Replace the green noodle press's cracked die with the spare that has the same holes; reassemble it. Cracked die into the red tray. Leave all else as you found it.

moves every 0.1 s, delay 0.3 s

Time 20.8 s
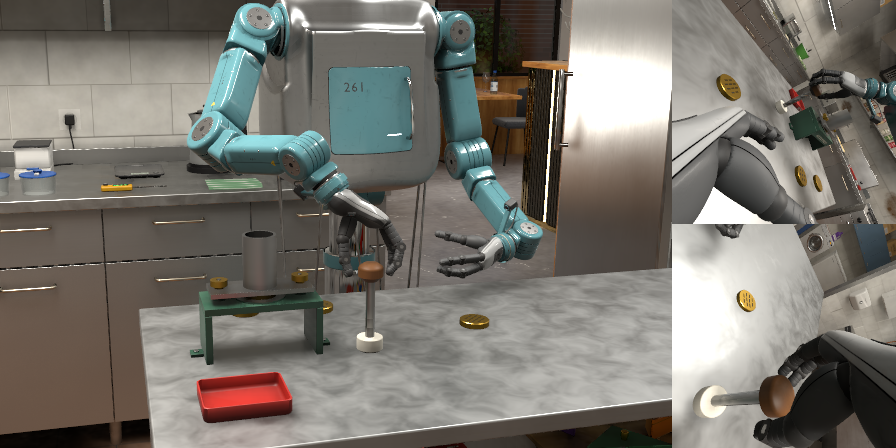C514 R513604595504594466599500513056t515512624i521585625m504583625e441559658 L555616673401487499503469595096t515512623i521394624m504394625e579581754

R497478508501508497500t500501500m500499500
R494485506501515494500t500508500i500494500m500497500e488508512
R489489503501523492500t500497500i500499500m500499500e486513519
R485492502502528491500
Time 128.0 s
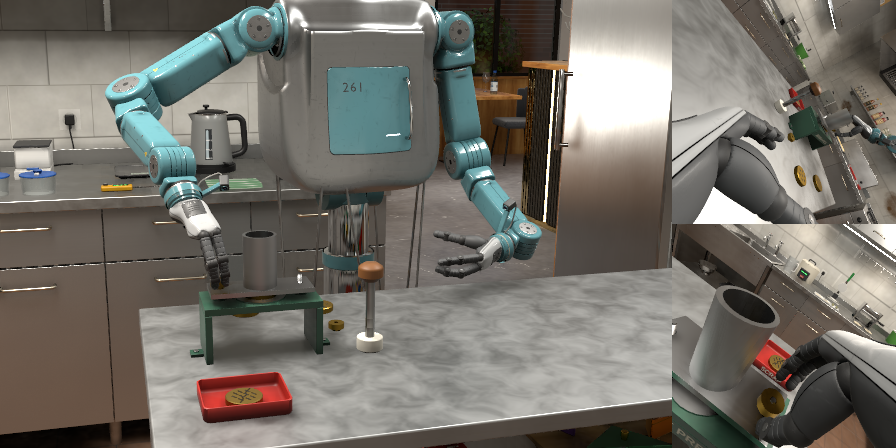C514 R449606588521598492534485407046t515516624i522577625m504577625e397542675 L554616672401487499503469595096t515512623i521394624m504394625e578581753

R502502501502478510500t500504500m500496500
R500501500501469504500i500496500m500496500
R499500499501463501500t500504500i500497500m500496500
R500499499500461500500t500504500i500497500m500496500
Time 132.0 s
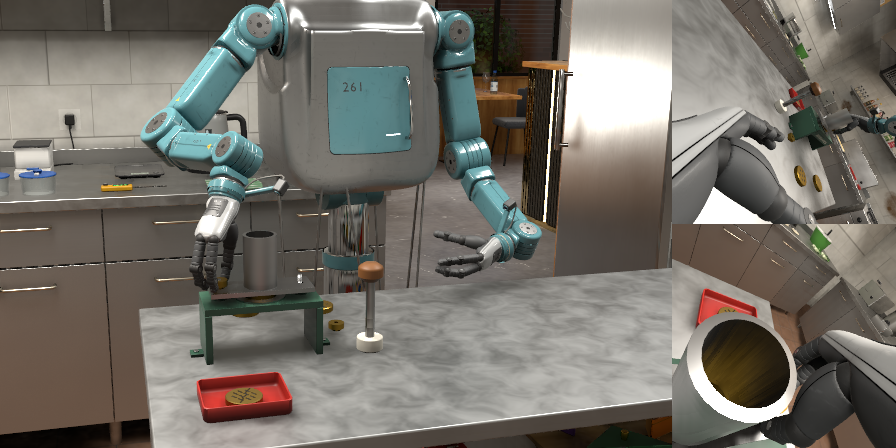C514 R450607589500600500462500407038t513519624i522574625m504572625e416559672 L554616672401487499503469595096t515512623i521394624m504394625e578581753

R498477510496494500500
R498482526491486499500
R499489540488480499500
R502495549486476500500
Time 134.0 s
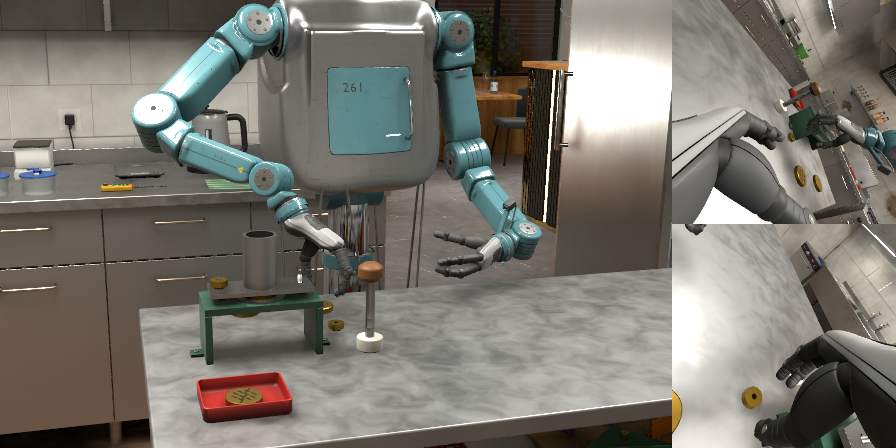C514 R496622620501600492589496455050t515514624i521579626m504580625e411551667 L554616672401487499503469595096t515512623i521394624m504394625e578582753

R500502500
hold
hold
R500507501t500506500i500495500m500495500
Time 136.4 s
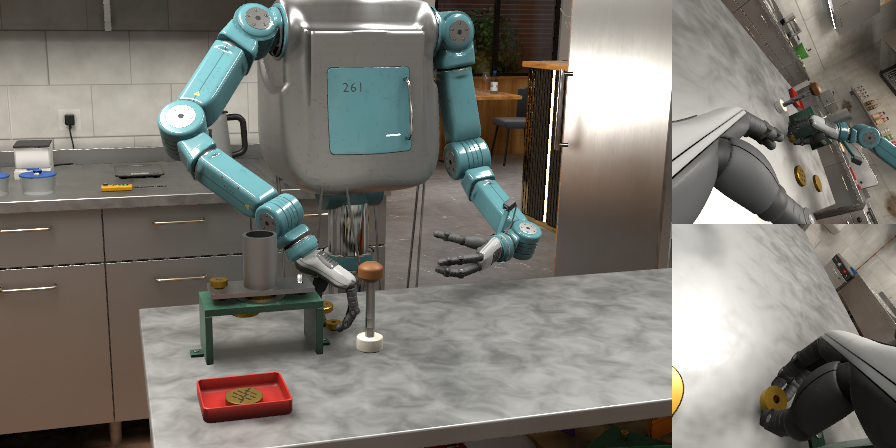C514 R499636618499600500594501467022t515525624i521563626m504560625e425554660 L554616672401487499503469595096t515512623i521394624m504394625e578582753

R497455499492501497500
R495448497489502496500t502513497m500497499
R492446492490502496500t502515497i499489497
R488449486494502497500t502516496i499488497m500496499
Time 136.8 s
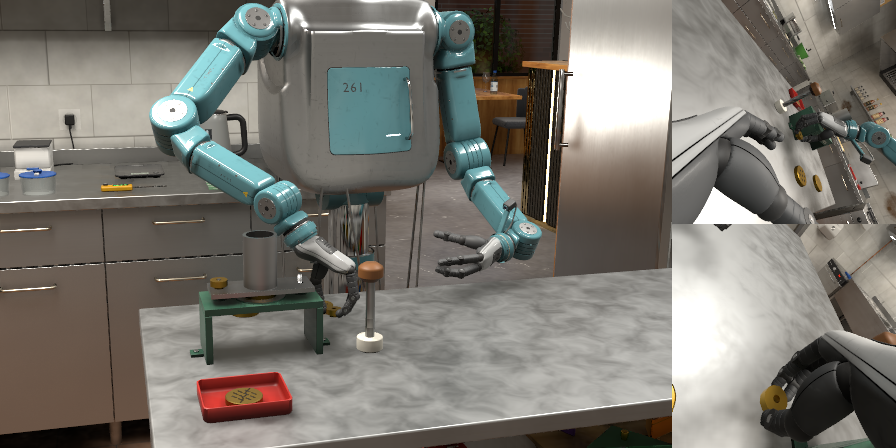C514 R499628618501600496594498467021t514525624i521563626m504559625e421551660 L554616672401487499503469595096t515512623i521394624m504394625e578582753

R482454478500502499500t502517495i499487496m500496498
R477461471505502501500
R474474465509502503500
R475488466511502504500
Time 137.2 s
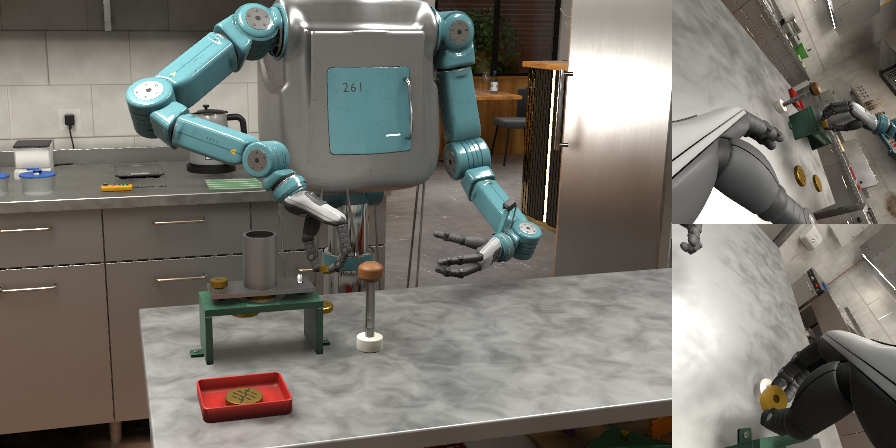C514 R495605613506598484593489465020t514526624i521563626m504559625e410543662 L554616673401487499503469595096t515512623i521394624m504394625e578582753

R483505477509501503500
R492516488506501502500
R498514496
R499505499501500501500t502514497i500488496m501497499
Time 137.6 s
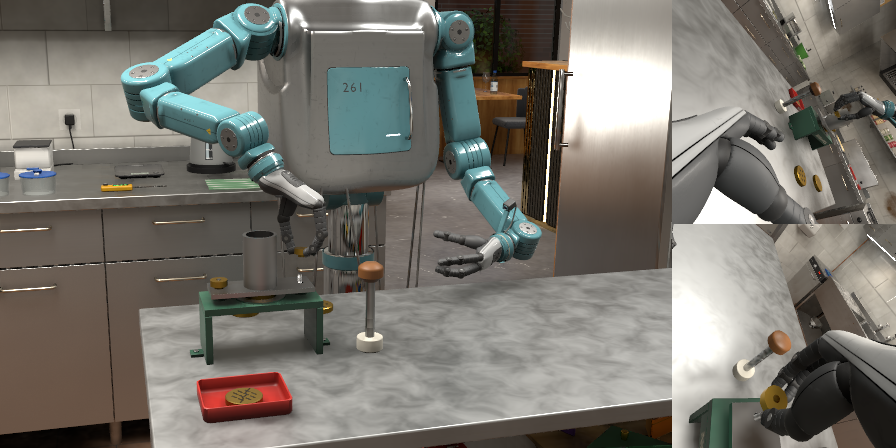C514 R484597600501600496592498461020t514526624i521563626m504559625e409535657 L554616672401487499503469595096t515512623i521394624m504394625e578582753

Rt502511498i500490497m501498500
R500500500
Rt502512497
R502501500m500498499
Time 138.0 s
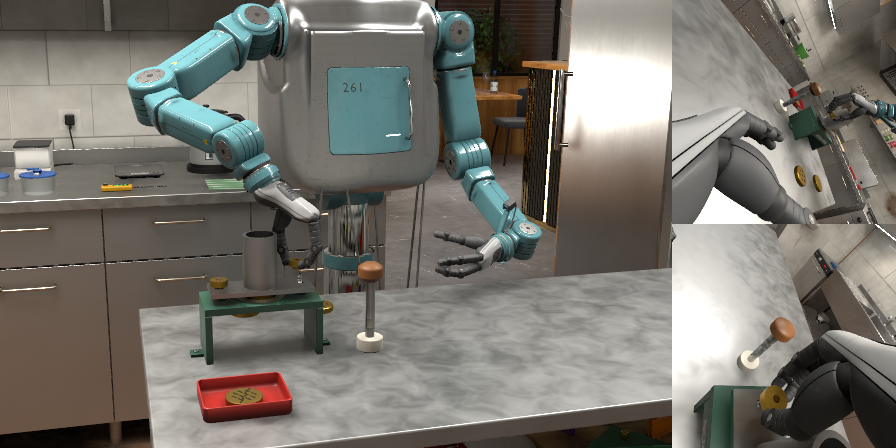C514 R483601598499600500592501461020t514526624i521563626m504559625e412537656 L554616672401487499503469595096t515512623i521394624m504394625e578582753

R503501499
hold
R501501499
R500503500
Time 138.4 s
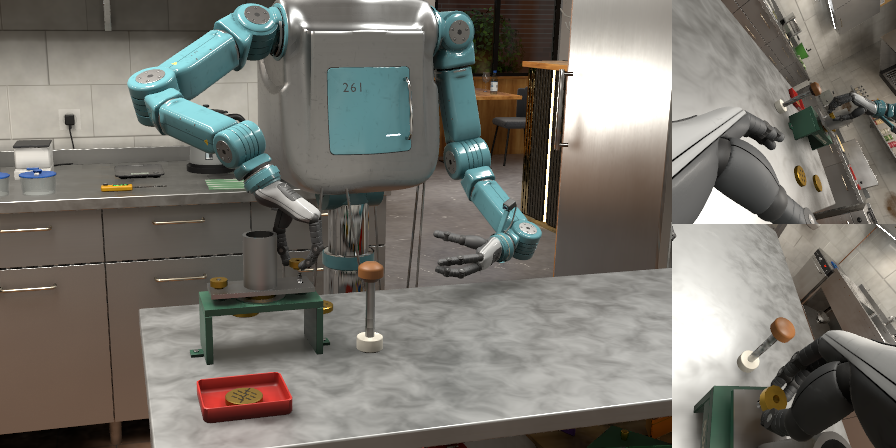C514 R483601598499600500592501461020t514525624i522563626m504559625e413537655 L554616672401487499503469595096t515512623i521394624m504394625e578582753

R500506501
R500507501
R500508500
R500509500
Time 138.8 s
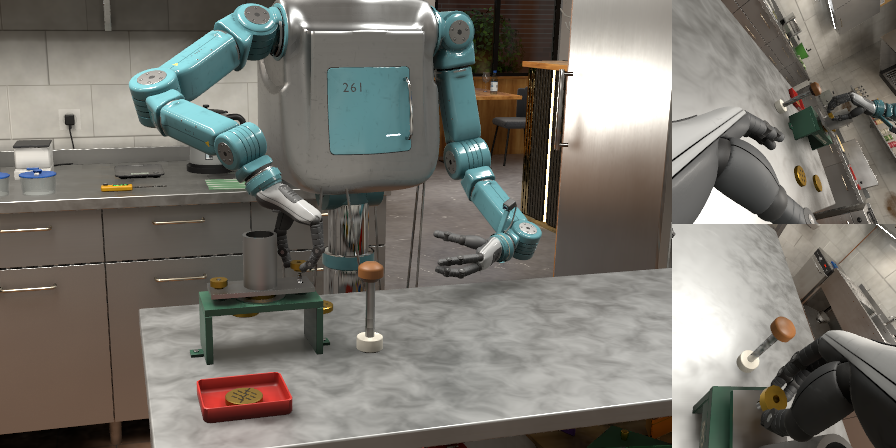C514 R484602598499600500592501461020t514525624i522563626m504559625e413537655 L554616672401487499503469595096t515512623i521394624m504394625e578582753

R500511500500503500500t503514497i499490497
R500510501500516501500t503516496i499489496m500498499
R500505501500531501500t504517496i499487496m500497499e494511511
R500500502500540500500e498525519
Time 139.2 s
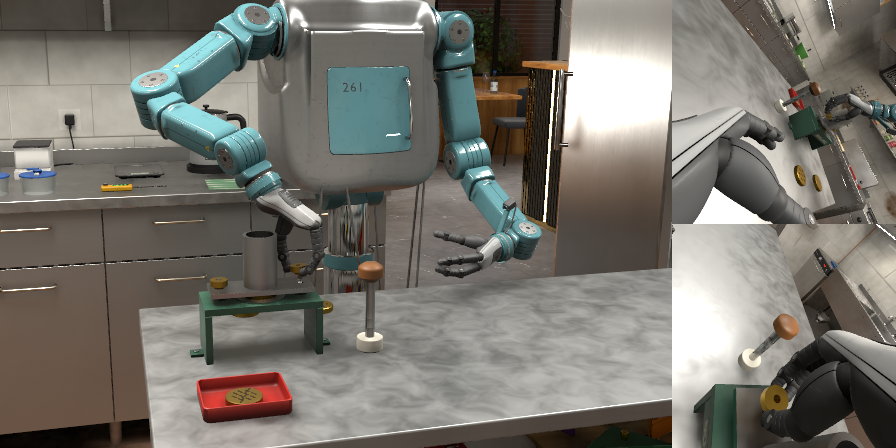C514 R484605598500600500592500460020t514525624i522562626m504559625e414538655 L554616673401487499503469595096t515512623i521394624m504394625e578581753

R501499502500547500500e508538522
R500499501499547500500i499486495m500496498
R501499500498531499500
R501499500499512499500
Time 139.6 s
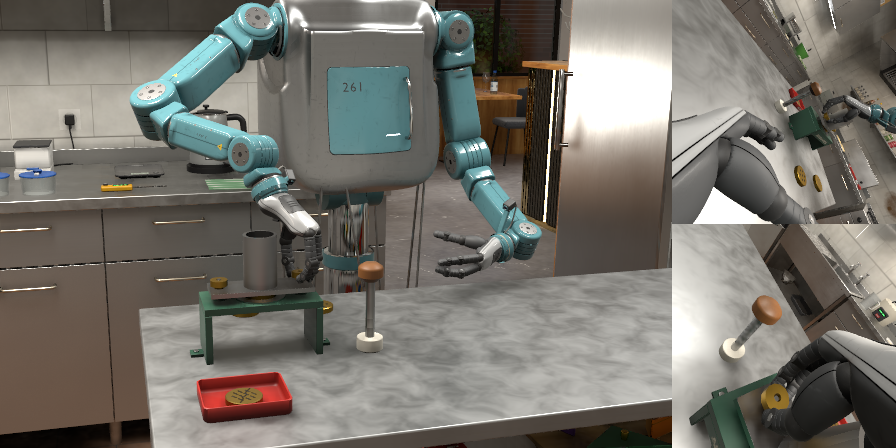C514 R484607598499600501565501424020t514527624i522564626m504560625e413544660 L554616672401487499503469595096t515512623i521394624m504394625e578581753

hold
hold
R501499501500502500500t503511498i499490497m500497499
R501499501500503501500t501503500i500497500m500499500
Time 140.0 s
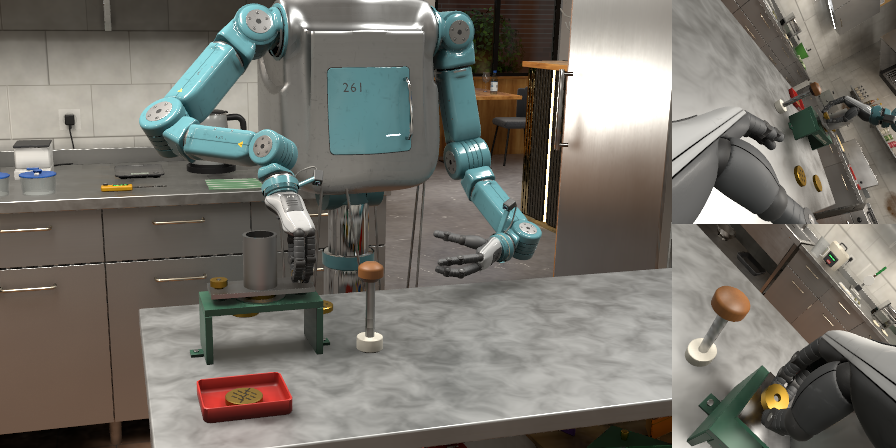C514 R483607598500600500534500406020t514526624i522563626m504559625e416553664 L554616672401487499503469595096t515512623i521394624m504394625e578582753

R502500501500503500500t500499500i500501500m500501500
R501500501500503500500t500499500i500501500m500502500
R501500501500504500500t500498500i500502500m500502500
Rt500498500i500502500m500502500
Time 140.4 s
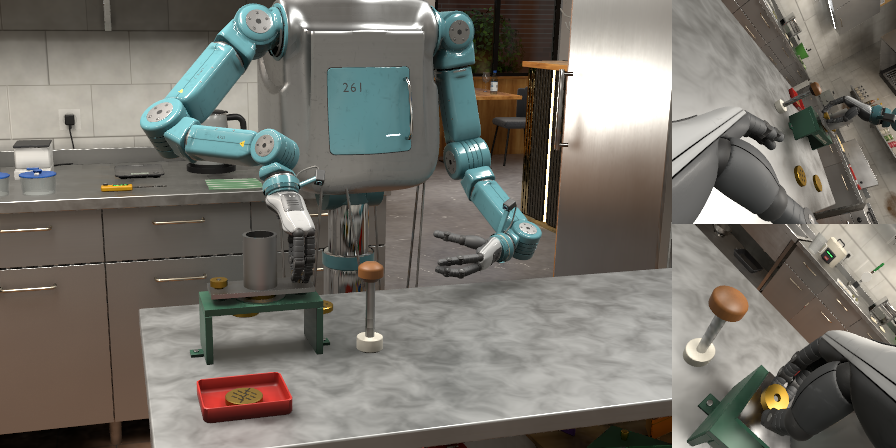C514 R483607598499600500531500405021t514525624i522564626m504560625e417553664 L554616672401487499503469595096t515512623i521394624m504394625e578582753

R501499500500498500500t501494499i500508499m500508499
R500500499500493500500t501490500i500512499m501517499
R497499497497489502500t501492500m501517499
R497499496495487504500t501496500m501509500
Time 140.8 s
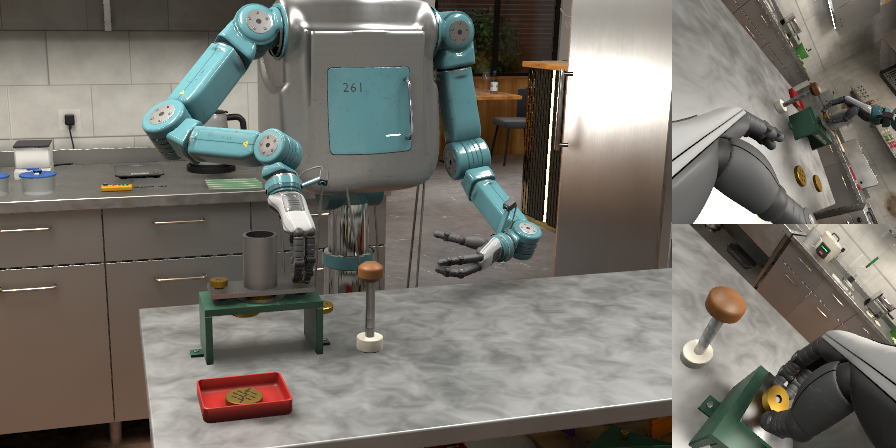C514 R484607598499600500528500404026t514523624i522566626m503563626e418554664 L554616672401487499503469595096t515512623i521394624m504394625e578582753

R502499499493487505500t501500500i499502500
R509499502493487505500
R515499504493487504500
R519499501494488504500
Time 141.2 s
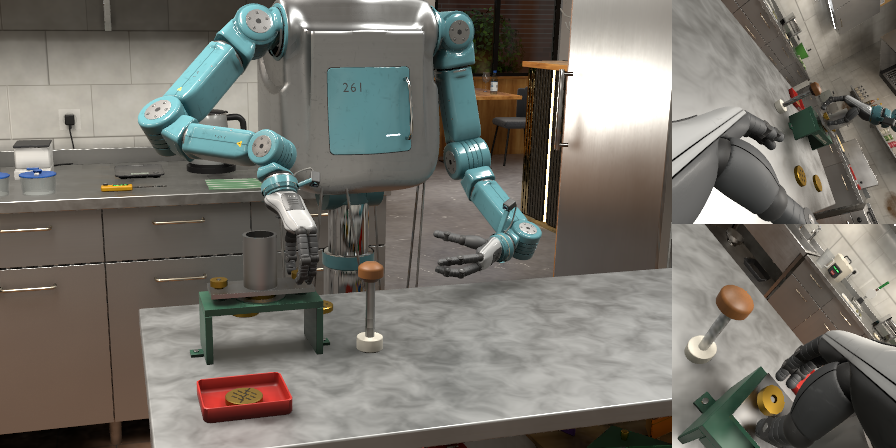C514 R483606597496600495543497410048t515515624i522577625m504579625e416552664 L554616672401487499503469595096t515512623i521394624m504394625e578582753

R517500496497492503500
R513500488499497501500
R508500483
R503500478t498504500
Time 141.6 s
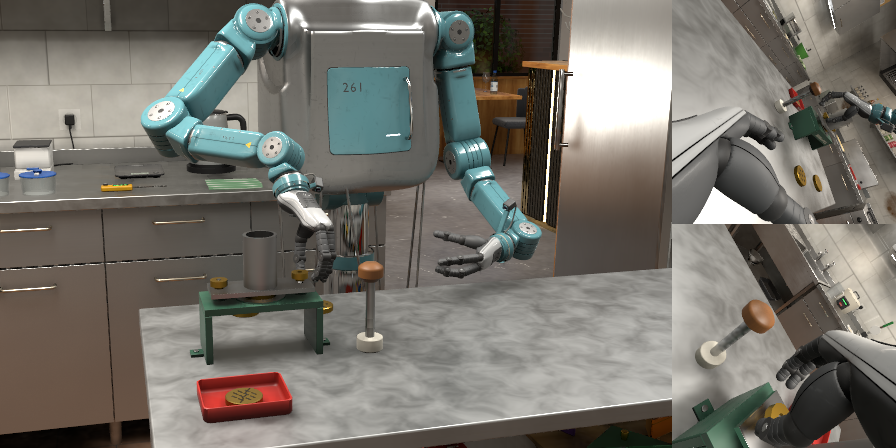C514 R489606597492598485558493419047t515515624i521578626m505578625e417553663 L554616673401487499503469595096t515512623i521394624m504394625e578582753

R493500479t496505500
R482500483t493505500
R476501493t492502500
R476502505t492498500
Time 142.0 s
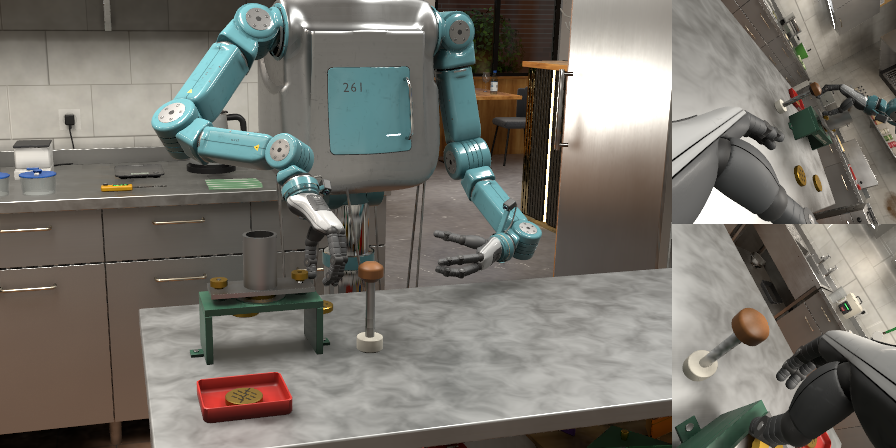C514 R493606590492598485559492420048t521515625i521578626m505578625e423553660 L554616673401487499503469595096t515512623i521394624m504394625e578582753

R484502516t495495500
R494502521t497494500
R505500519t501496500
R514500514t504497500
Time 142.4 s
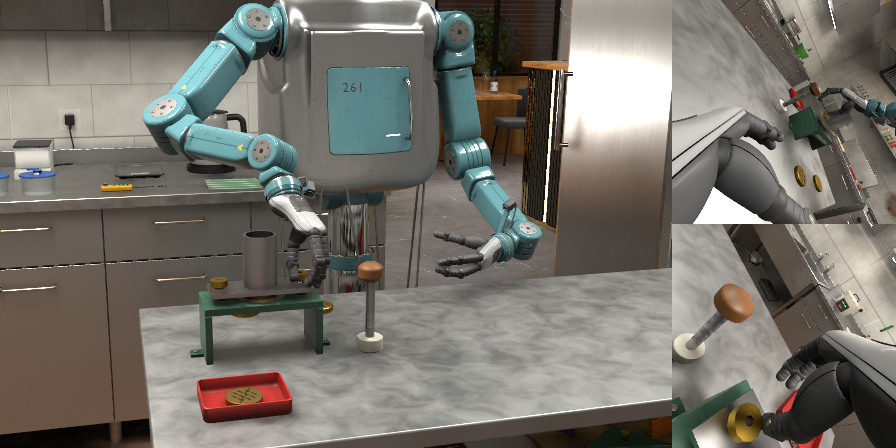C514 R485606589491598484559493420042t513521624i521578626m505578625e419551660 L554616672401487499503469595096t515512623i521394624m504394625e578582753

R520500504t506499500
R522500495t507501501
R516500485t507506501
R507500478t504511500
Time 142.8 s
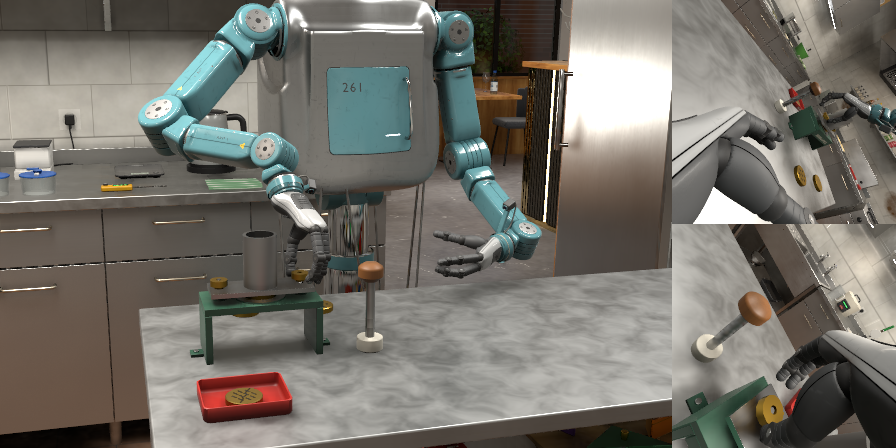C514 R486606596491598484559492420049t509514624i521578626m505578625e416552663 L554616672401487499503469595096t515512623i521394624m504394625e578582753

R494500477t500513500
R483500482t496511499
R477500493t493506499
R477501504t492500500
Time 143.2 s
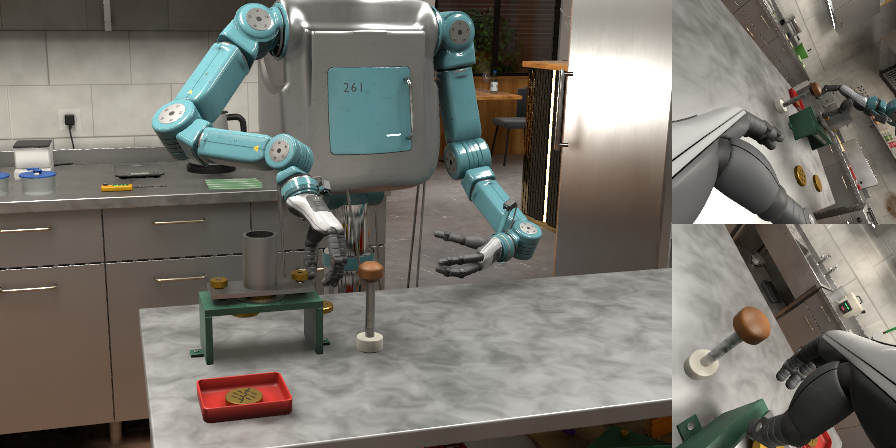C514 R493606592492599485559493420052t521510625i521578626m505578625e423554660 L554616673401487499503469595096t515512623i521394624m504394625e578582753

R484502514t493495500
R493502520t495491501
R505502521t498489501
R515502517t502489501
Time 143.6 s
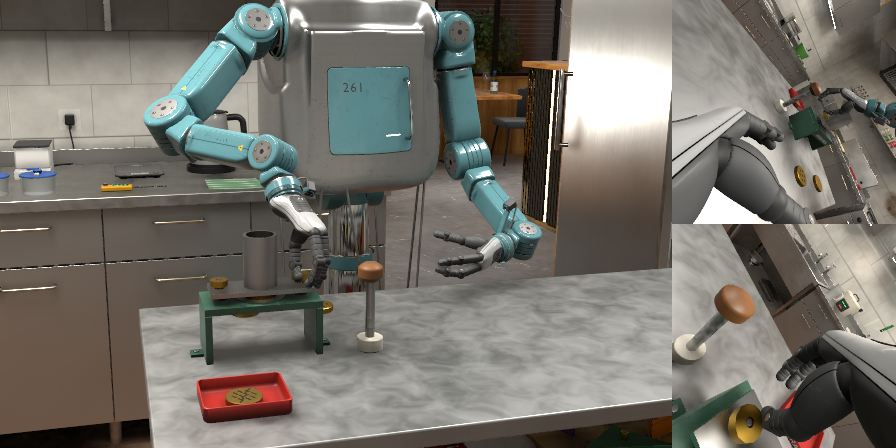C514 R486606588492598484559492420036t517527623i521578626m505578625e419551661 L554617672401487499503469595096t515512623i521394624m504394625e578582753

R521501506t506492501
R522500496t508498501
R516500485t509504501
R507500478t506510501
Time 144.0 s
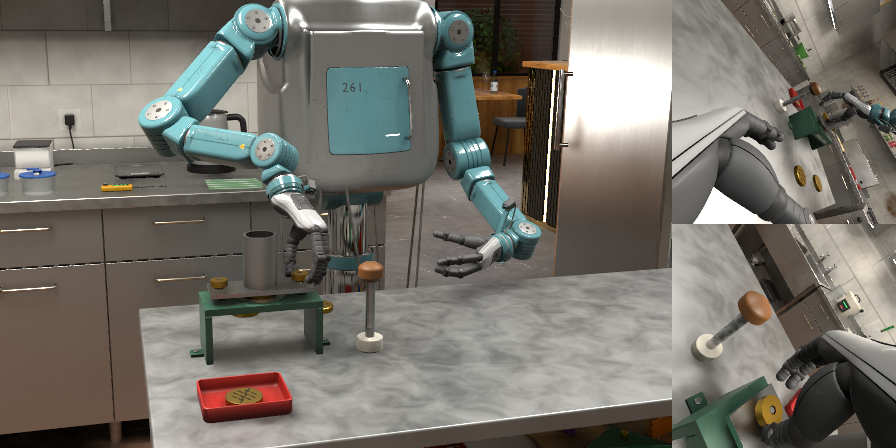C514 R487606596491598484560492420051t508512624i521578626m505578625e416552664 L554616672401487499503469595096t515512623i521394624m504394625e578582753

R495500478t502513500
R484500482t496513500
R476501491t492509499
R475502503t490502500
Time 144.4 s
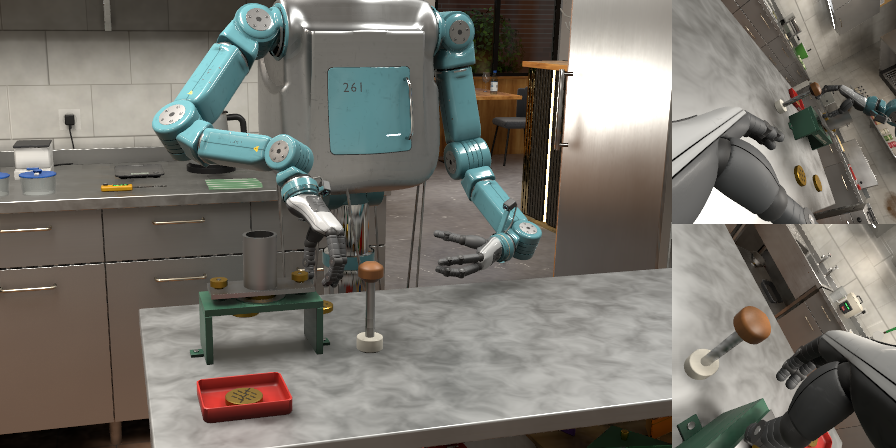C514 R493606591492599485559493420054t523509625i521578626m505578625e423554661 L554616673401487499503469595096t515512623i521394624m504394625e578582753

R482503514t490496500
R491502520t493491501
R497502516t497489501
Rt501489501e495497501
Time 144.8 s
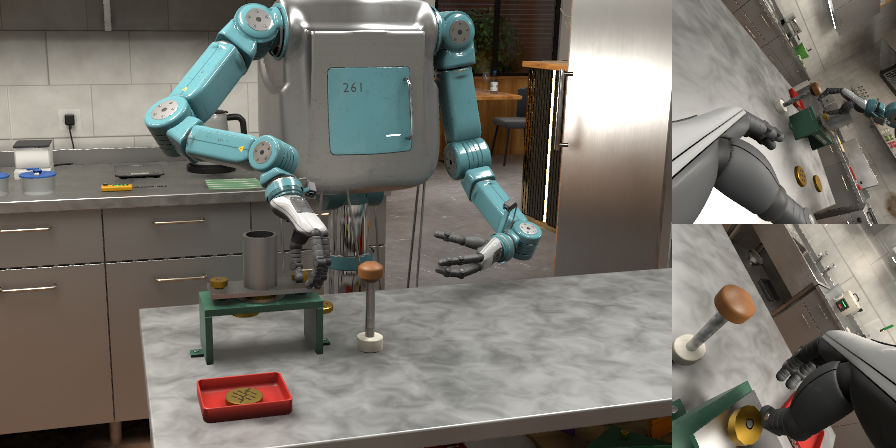C514 R486606588492598484559492420036t518527623i521578626m505578625e420552661 L554617672401487499503469595096t515512623i521394624m504394625e578582753

Rt504493500
Rt504497500
R501500500t503501500
R507500505
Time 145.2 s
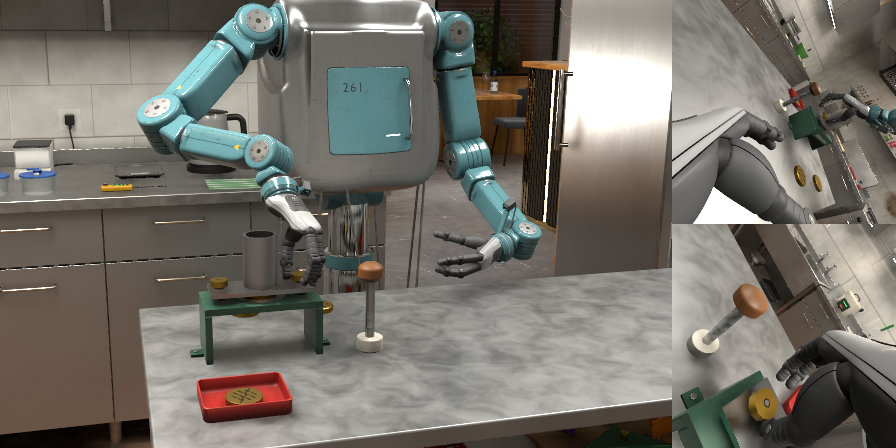C514 R484607594492598484559492420047t511516624i521578626m505578625e415551663 L554616673401487499503469595096t515512623i521394624m504394625e578582753

R515500509
R521500505t502503501
R524500496t505504501
R518500484t505508500
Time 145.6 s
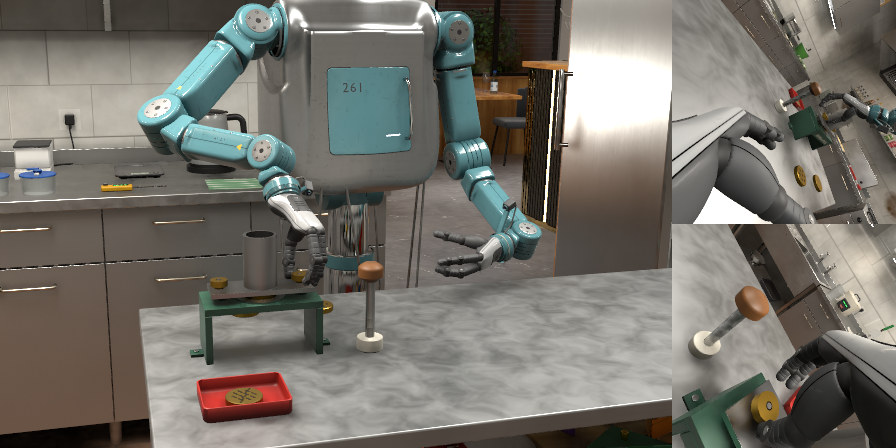C514 R485607595491598484559493420049t512514624i521578626m505578625e416551663 L554616672401487499503469595096t515512623i521394624m504394625e578582753

R509500476t503511500
R494501477t499511499
R481500483t497507499
R476500496t497501500
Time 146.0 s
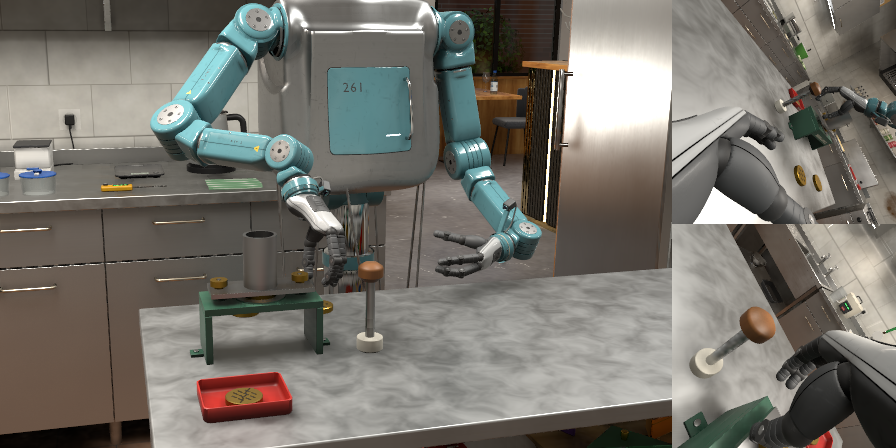C514 R493607593492598485559493420050t519512625i521578626m505578625e422554661 L554616673401487499503469595096t515512623i521394624m504394625e578582753

R477500506t497496500
R485501516t498493501
R495501522t499493500
R507501521t500494500
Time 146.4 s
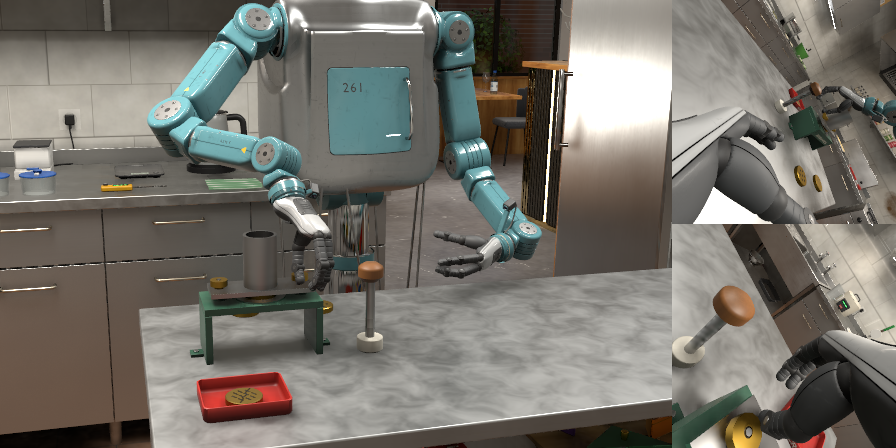C514 R486606587492598484559492420039t516524624i521578626m505578625e421552660 L554616672401487499503469595096t515512623i521394624m504394625e578582753

R515500516t501496500
R514500512t503499500
R507500509t503501500
R494500503t502503500
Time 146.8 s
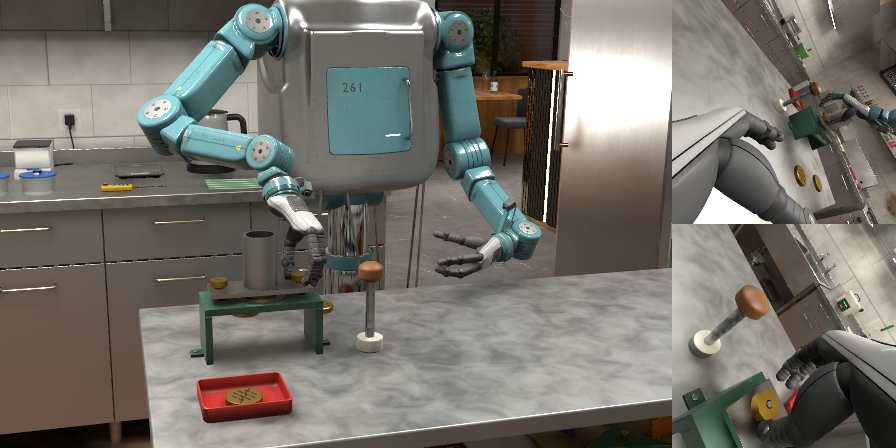C514 R484607594491598484559492420048t513515624i521578626m505578625e416552664 L554616672401487499503469595096t515512623i521394624m504394625e578582753

R485500498
R488500497t500502500
R495500499t500502500
hold
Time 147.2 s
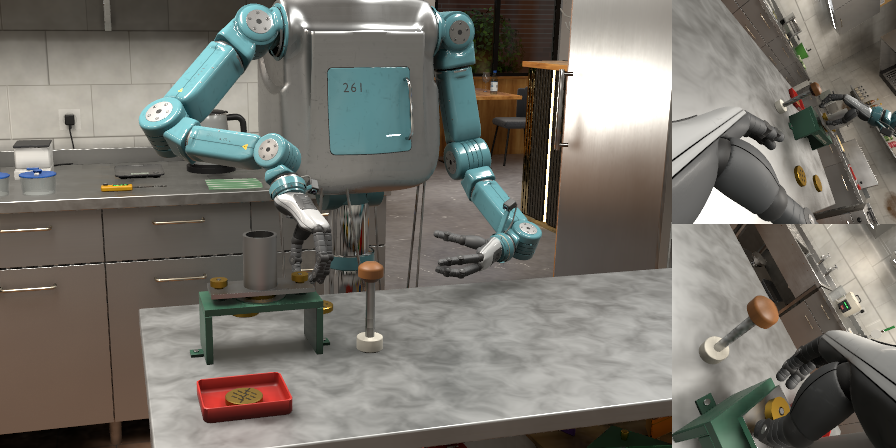C514 R486607598491598484559492420048t515514624i521578626m505578625e416553665 L554616672401487499503469595096t515512623i521394624m504394625e578582753

hold
R499501500504496498500t500502500i500497500m500498501
R498502500509492496500t500505500i500495500m500496501
R497502499511490495500i500495500m500496500
